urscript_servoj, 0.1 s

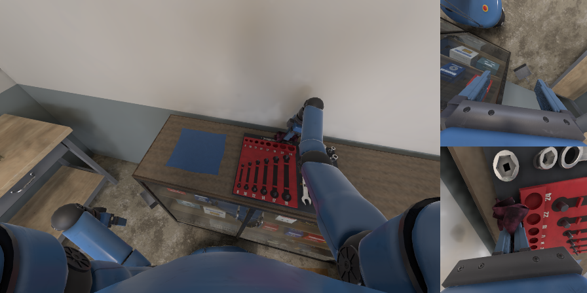R joints 21 50 46 12 -98 -95, 670 -399 1063, 5 20 -98, -96 26 0, 10. L joints 54 -8 123 6 -111 -52, 278 450 1003, 12 0 -99, 0 100 0, 94. Torso joints 825. Base. Camera 105 -3 1743, 60 -3 -80, -5 -100 0
servoj([0.3746, 0.8723, 0.8081, 0.2045, -1.7026, -1.6541]) # right
rq_move(227) # right
servoj([0.9401, -0.1414, 2.1468, 0.1045, -1.9308, -0.9031]) # left
rq_move(0) # left
set_torso([0.825])
set_base([0.000, 0.000, 0.0000])

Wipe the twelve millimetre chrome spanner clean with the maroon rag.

servoj([0.3750, 0.8737, 0.7311, 0.2011, -1.6250, -1.6724]) # right
rq_move(240) # right
servoj([0.9398, -0.1402, 2.1446, 0.1043, -1.9302, -0.9029]) # left
set_base([0.000, 0.000, -0.0001])
